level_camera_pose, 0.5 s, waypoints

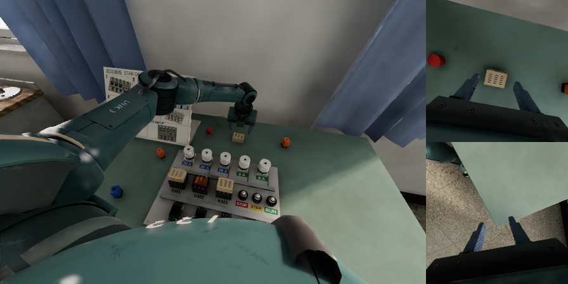R 521 376 -23, -1 100 0, 42 0 91, 50. L 123 487 527, 5 98 17, 97 -1 -25, 74. Base. Head 25 47. Camera 546, 0 73 68, 100 0 0
R630594244499600500542500591050 L531622382505598517597499475074 B500500500 E500500

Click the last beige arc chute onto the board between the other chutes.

L530625382505598518597499475064
